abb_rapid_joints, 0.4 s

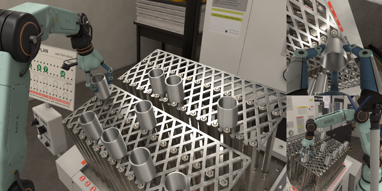R joints -36 8 93 -17 60 12, 443 255 1153, 28 0 -96, 83 49 25, 55, tips 0 -35 146, 30 17 146, -32 19 146. Torso joints 264. Base. Camera -72 -512 1616, 61 62 -49, 71 -70 1
MoveAbsJ [-35.8,7.8,92.5,-16.6,60.0,12.1], vmax, fine, tool0;
g_MoveTo 54.8;
Set_thumb [0.0,-34.8,145.9];
Set_index [29.7,16.9,146.1];
Set_middle [-31.7,19.4,146.4];
Set_torso [264.4];
Set_base [0.0,0.0,0.0];

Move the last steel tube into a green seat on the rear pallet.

MoveAbsJ [-30.2,13.5,76.0,-13.2,69.0,3.1], vmax, fine, tool0;
g_MoveTo 40.1;
Set_thumb [0.0,0.2,128.6];
Set_index [-10.4,-5.5,119.9];
Set_middle [10.8,-6.5,118.9];
